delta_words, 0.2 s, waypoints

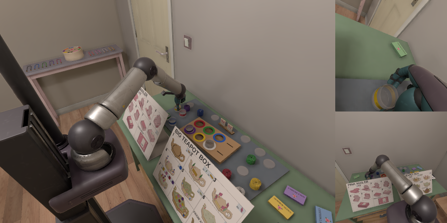R 24 769 1018, 0 100 0, 4 0 100, 52, tips 15 13 125, 24 80 125, 6 80 125, -10 40 66, -22 39 60. Base. Camera 816, -4 62 78, 100 7 0

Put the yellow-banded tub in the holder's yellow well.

R right 0 close 22t500508500i500494500m500494500r500501500l501500499 B500500500
